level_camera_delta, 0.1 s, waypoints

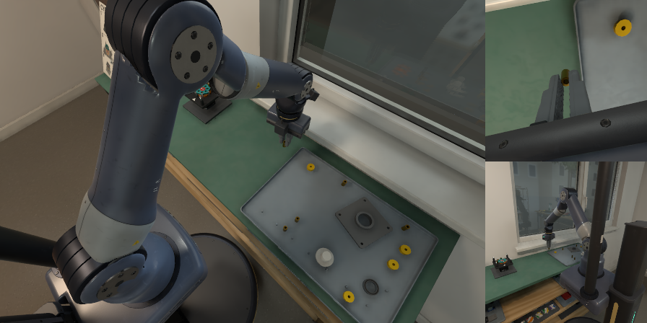R 91 580 419, 1 100 0, 80 -1 -60, 10. Base. Camera 691, -6 86 51, 100 7 0

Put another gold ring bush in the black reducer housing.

R430486560500501501490 B501500500
